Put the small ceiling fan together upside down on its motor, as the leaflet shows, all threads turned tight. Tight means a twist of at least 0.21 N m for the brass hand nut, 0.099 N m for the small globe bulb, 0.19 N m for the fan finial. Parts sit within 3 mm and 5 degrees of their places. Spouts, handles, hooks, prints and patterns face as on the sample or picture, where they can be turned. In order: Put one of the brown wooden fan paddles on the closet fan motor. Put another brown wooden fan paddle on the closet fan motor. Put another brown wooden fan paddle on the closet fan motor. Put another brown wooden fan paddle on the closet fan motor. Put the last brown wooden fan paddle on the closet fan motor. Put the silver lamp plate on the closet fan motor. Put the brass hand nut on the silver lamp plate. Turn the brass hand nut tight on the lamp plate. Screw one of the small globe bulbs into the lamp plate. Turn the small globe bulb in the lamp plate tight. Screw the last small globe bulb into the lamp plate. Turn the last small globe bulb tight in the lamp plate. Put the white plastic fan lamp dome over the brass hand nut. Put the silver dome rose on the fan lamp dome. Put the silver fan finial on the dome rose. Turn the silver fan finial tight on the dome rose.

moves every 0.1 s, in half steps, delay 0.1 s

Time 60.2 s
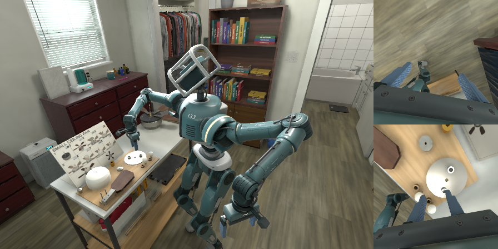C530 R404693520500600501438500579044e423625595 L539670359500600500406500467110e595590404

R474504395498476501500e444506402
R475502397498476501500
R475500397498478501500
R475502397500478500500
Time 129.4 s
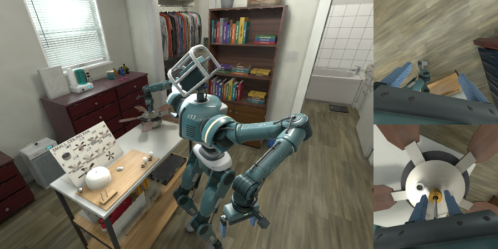C530 R410689655500600500480500598039e474615622 L539670359500600500406500467110e595590404

R500500500500392500500
R500500500499390498500e504512500
R500500500499390498500
R501500502499390498500
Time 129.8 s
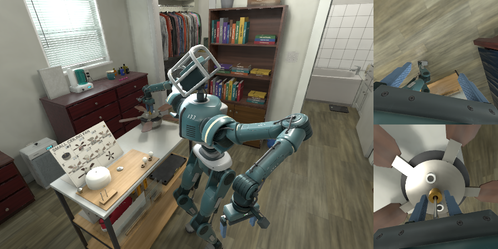C530 R410689654500600500414500551039e475617622 L539670359500600500406500467110e595590404

R500500500499390498500
R499500498499390498500e504510500
R500500500499398498500
R501502502500438500500
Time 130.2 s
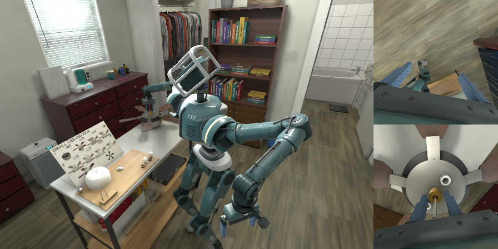C530 R410689654500600500405500469039e476619622 L539670359500600500406500467110e595590404

R500502500500478500500
hold
hold
R500500500500548500461
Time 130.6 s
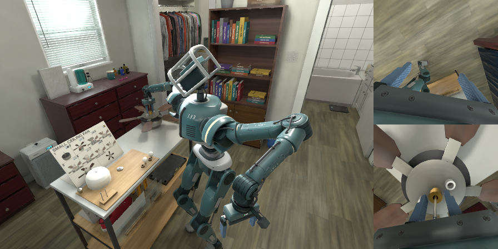C530 R410690655500600500417500444039e476619622 L539670359500600500406500467110e595590404

R500500500501594502500
R500500500501610502500e502496499
R499498498501610502500
R499498498501610502500
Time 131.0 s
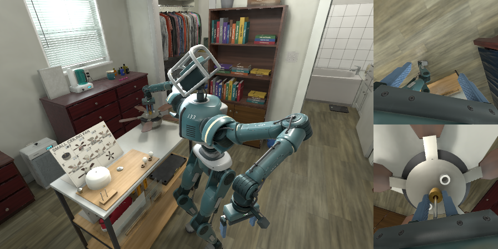C530 R410690655500600500400500496030e476618622 L539670359500600500406500467110e595590404

R497498499501608502500e497494499
R497498499501608502500
R497498499502610504500
R497498499502610504500e503498501
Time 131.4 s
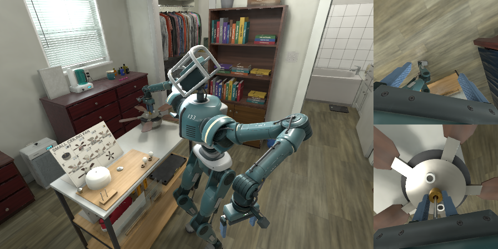C530 R410690655501600499430501572030e474617622 L539670359500600500406500467110e595591404

R497498499504610503500
R498498501504610503500
R496498502504610503500
R496498502504610500500e499494498
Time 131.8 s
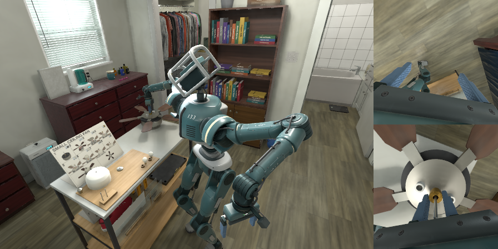C530 R410690654500600499507501600029e474615622 L539670359500600500406500467110e595590404

R496498502504610500500
R496498502504608500500
R496498502504608500500
R496498502504610500500e496488497
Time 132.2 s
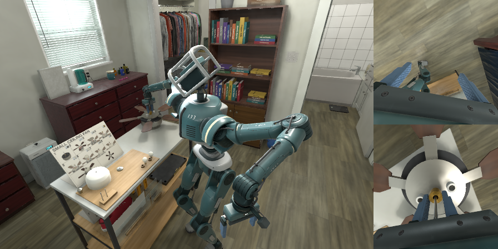C530 R410690654500600499578501562029e474613621 L539670359500600500406500467110e595590404

R496498502503610501500
R499498503503610501500e496494500
R499498503503610501500
R499498503503610501500
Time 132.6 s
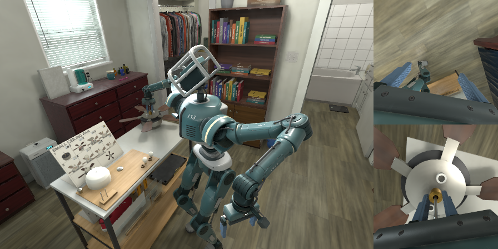C530 R410690654500600499599500483029e473611621 L539670359500600500406500467110e595590404

R499498503503610501500
R498498501503610501500e496490497
R498498501503608501500
R498498501503608501500
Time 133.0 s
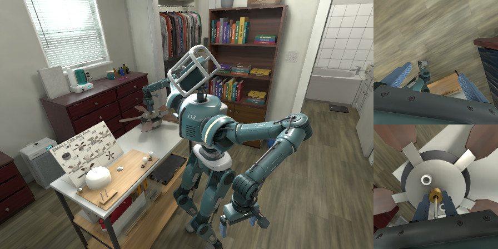C530 R410690654501600499553499415029e471609620 L539670359500600500406500467110e595590404

R499498503504602503500
R498498501503564501500
R498498501503524501500
Re505504502
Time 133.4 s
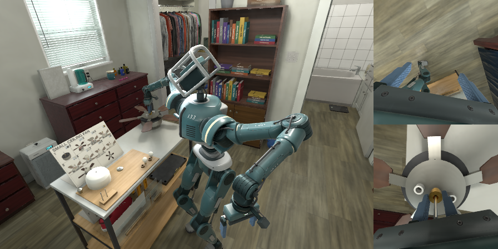C530 R410690654500600499488499401029e469606620 L539670359500600500406500467110e595590404

hold
hold
R500498500502452499510
R500498500502406499500
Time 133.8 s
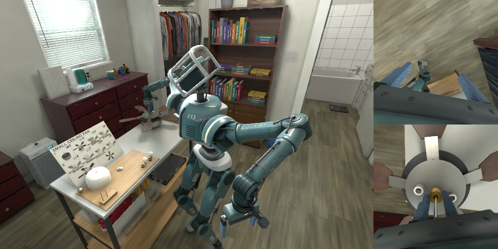C530 R410690654500600499486499401029e470607620 L539670359500600500406500467110e595591404

R501500502502390499500
R501500502500388500500e511514504
R500500500499390498500
R502500499499390498500
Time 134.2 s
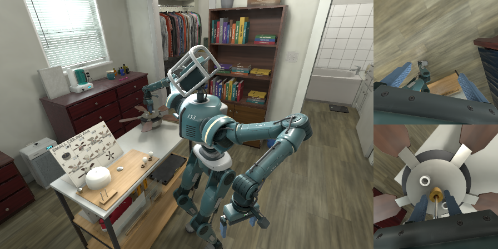C530 R410690655500600500559500419039e471609620 L539670359500600500406500467110e595591404

R500500500500392500500e506510504
R500500500500390500500
R500502500499390498500e504514503
R500502500499392498500
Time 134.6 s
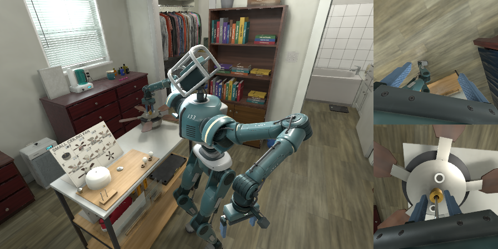C530 R410690655500600500599500490039e473611621 L539670359500600500406500467110e595590404

R500500500500392500500
R502500499500390500500e508510503
R502500499499390498500
R500500500499390498500
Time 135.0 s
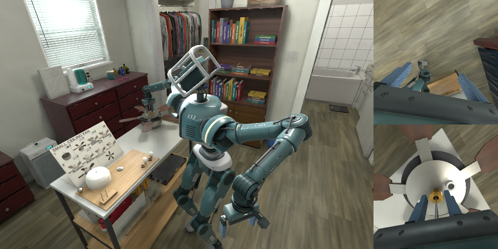C530 R410690654500600500574500567039e474613621 L539670359500600500406500467110e595590404

R498500501500390500500e505512502
R500500500500390500500
R500500500499392498500
R500500500499392498500e503510501
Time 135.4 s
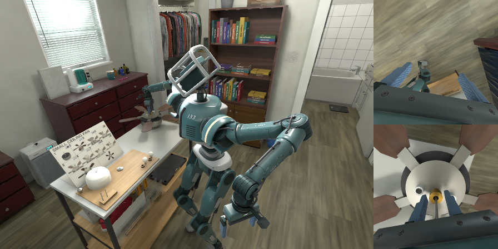C530 R410690654500600500500500600039e475615622 L539670359500600500406500467110e595590404

R500500500500390500500
R501500502499390498500
R501500502499390498500e498506501
R500500500499390498500
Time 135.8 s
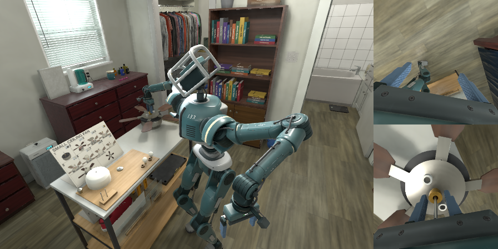C530 R410690655500600500426500567039e475617622 L539670359500600500406500467110e595590404

R500500500499390498500e504510500
R500500500499390498500
R500500500499392498500
R500500500499398498500e504508500
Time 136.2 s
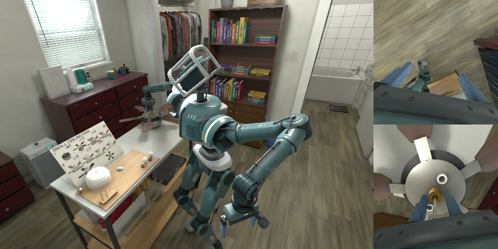C530 R410690655500600500400500491039e475618622 L539670359500600500406500467110e595590404

R500500500498438501500
R500500500498478501500
hold
hold
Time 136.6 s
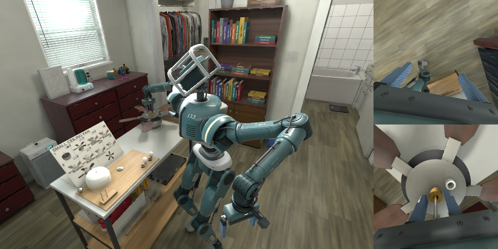C530 R410690655500600500417500444039e476620622 L539670359500600500406500467110e595590404

R500500500500548500461
R500500500501590502500
R500500500503592501500
R499500498500574500500
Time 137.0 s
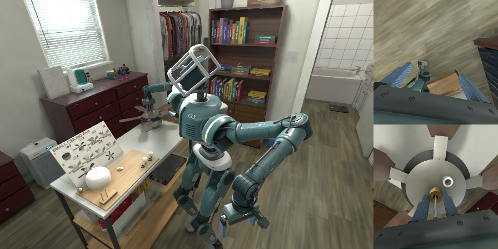C530 R410690655500600500403500475031e476619622 L539670359500600500406500467110e595590404

R499500498500550500500e502504499
R499500498500532500500
R499500498500524500500
R499500498500522500500
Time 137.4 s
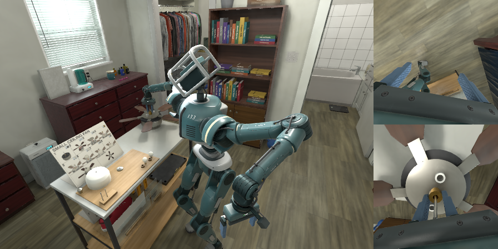C530 R410690655500600500401500517030e475618622 L539670359500600500406500467110e595591404

R499500498500522500500
R497500499501526502500
R497500499501542502500
R497500499501560502500
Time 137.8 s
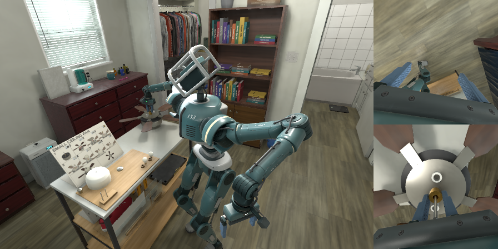C530 R410690655500600500406500535030e475618622 L539670359500600500406500467110e595590404

R497500499501568502500
R497500499501566502500e500498500
R497500499501548502500
R497500499501532502500
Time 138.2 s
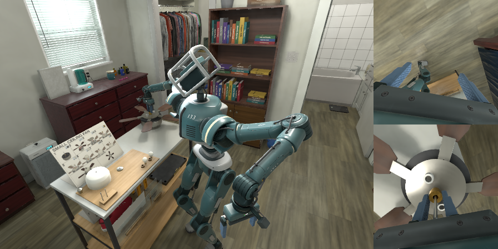C530 R410690655501600499433501574030e475617622 L539670359500600500406500467110e595590404

R497500499501524502500
R497500499503522501500
R497500499503522501500
R497500499503526501500
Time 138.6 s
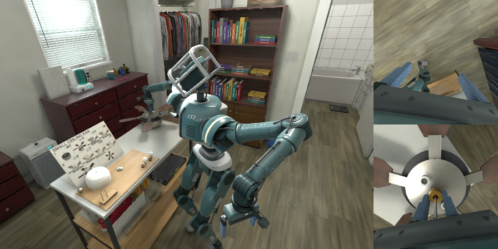C530 R410690655501600499450501587030e474616622 L539670359500600500406500467110e595590404

R496500500504542503500e504500500
R496500500504554503500
R500500500500492500500
hold
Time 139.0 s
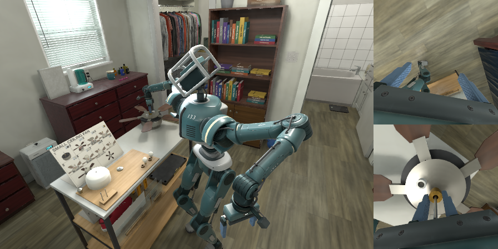C530 R410690655501600499478501598030e474616622 L539670359500600500406500467110e595590404

hold
hold
hold
R500500500500524500500
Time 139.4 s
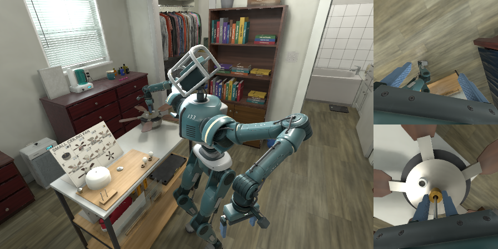C530 R410690655501600499465501594030e474616622 L539670359500600500406500467110e595590404

R500500500500544500500
R500500500500534500500
hold
hold
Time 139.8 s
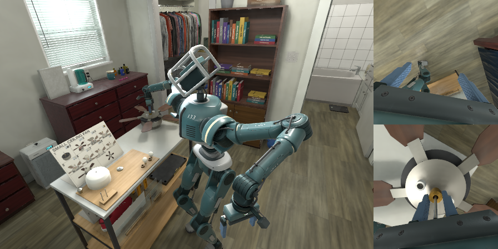C530 R410690654501600499484501599030e474615622 L539670359500600500406500467110e595590404

R500500500500504500521
hold
hold
hold
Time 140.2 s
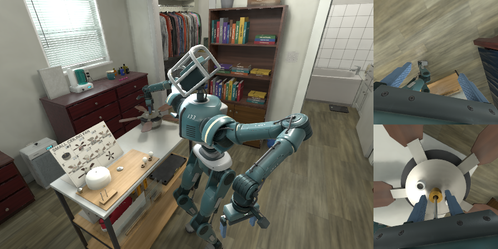C530 R410690654501600499486501599048e474615622 L539670359500600500406500467110e595590404

hold
hold
R500478500
R500450500
R502424499e513486500
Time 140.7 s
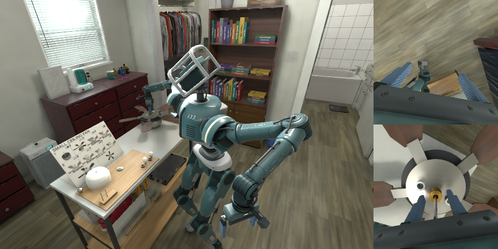C530 R410688655501600499486501599051e474614622 L539670359500600500406500467110e595590404

R500406496
R503406479500496500500
R507422455500490500500
R508464425500484500500
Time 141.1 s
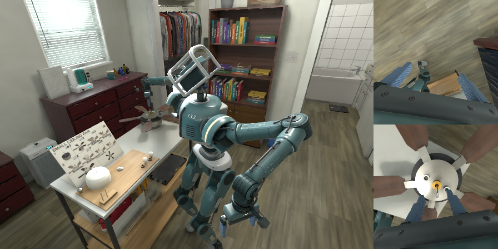C530 R410669653501600499485501599051e478610621 L539670359500600500406500467110e595590404

R512506404500480500500e541494498
R513528396498478501500e539502499
R513532396498478501500e530502499
R513534396499478498500e517498499
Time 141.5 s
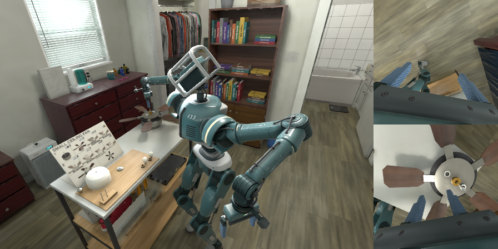C530 R413667633500600500470500596051e487607621 L539670359500600500406500467110e595590404

R514536396499478498500e511502499
R513536396498478501500
R513534396498478501500
R513532396498478501500
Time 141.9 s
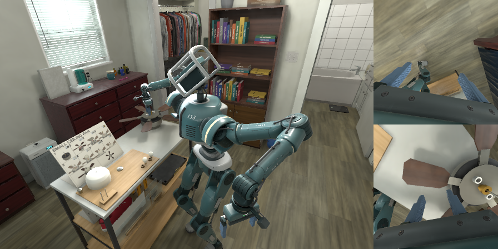C530 R416675610500600500455500589051e489607620 L539670359500600500406500467110e595591404

R513534396498478501500e475508503
R513534398500478500500e464512504
R513534396500478500500e451514504
R513534396497478499500
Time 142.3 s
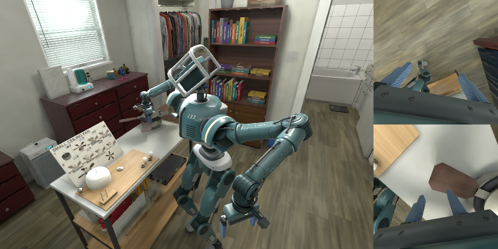C530 R419682587500600500440500580051e484608621 L539670359500600500406500467110e595590404

R513534396498478501500
R513534396500478500500
R513532396500478500500
R514534394498478501500
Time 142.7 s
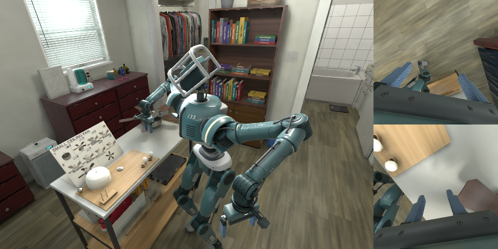C530 R423689565500600500428500569051e468612620 L539670359500600500406500467110e595590404

R513534396498478501500
R513532398500478500500
R513530403500480500500
R510526420498484501500
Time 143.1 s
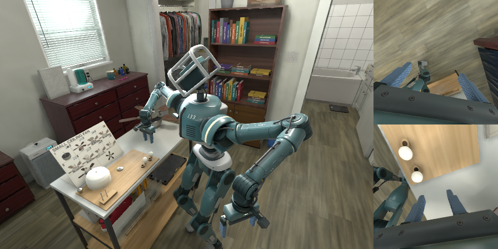C530 R426697542500600500417500556051e444623612 L539670359500600500406500467110e595590404

R508518443498488501500
R504510471
hold
R500500500
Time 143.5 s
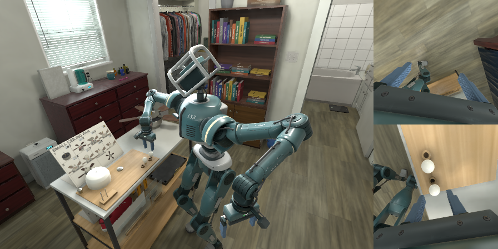C530 R428701529500600500412500548051e431631603 L539670359500600500406500467110e595590404

hold
R500502500
R505522502
R511544504
R508554503
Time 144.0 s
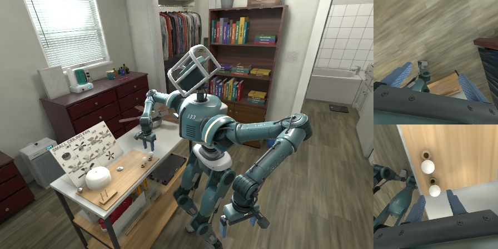C530 R428703529500600500412500548051e431632603 L539670359500600500406500467110e595590404

R503552501
R500530500
R501510502
hold
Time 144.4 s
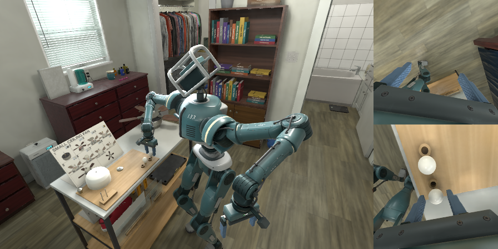C530 R429713530500600500412500548051e431635602 L539670359500600500406500467110e595590404

hold
R499498498502500499479
hold
R500500500
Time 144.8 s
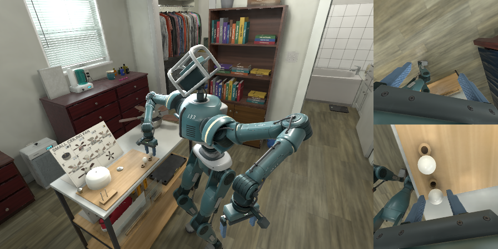C530 R429713530500600500412500548050e430635601 L539670359500600500406500467110e595590404

hold
hold
hold
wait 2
R500476500
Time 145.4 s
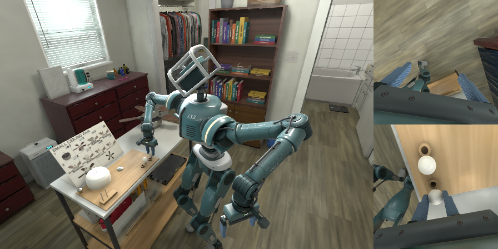C530 R429713530500600500412500548033e430635601 L539670359500600500406500467110e595590404

R499450503
R497430521500494500500
R496422546500490500500
R492434577500486500500
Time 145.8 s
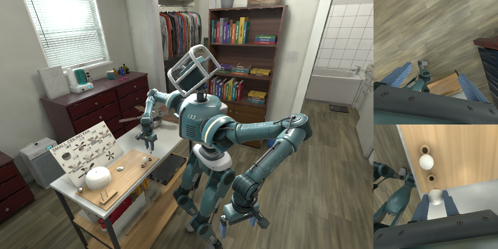C530 R429701533500600500411500546033e433631605 L539670359500600500406500467110e595590404

R489452598499480498500e613436566
R490460604499478498500e626444555
R493462605502478499500
R491462606502478499500
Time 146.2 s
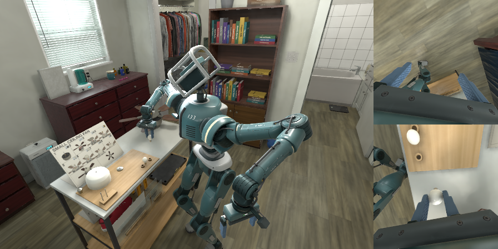C530 R427690554500600499405500532033e456617618 L539670359500600500406500467110e595591404

R489462607502478499500
R490462604502476499500e596474507
R491462606502476499500e585486502
R491464606500478500500e569490496
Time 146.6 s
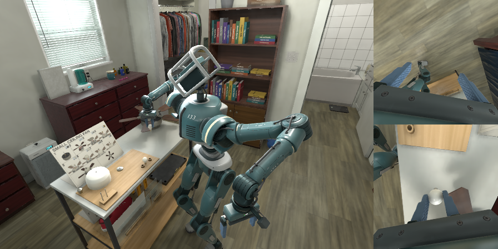C530 R424681577500600500401500516033e480609621 L539670359500600500406500467110e595590404

R491464606500478500500e555492494
R492462604502476499500e539496494
R490462604502476499500e527500496
R490462604502478499500
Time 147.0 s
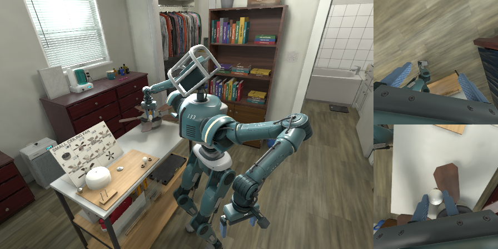C530 R422673600500600499400500499033e493607620 L539670359500600500406500467110e595590404

R490464604502478499500
R490464604502478499500
R492462604500478500500e490504503
R492462604500478500500e482506504
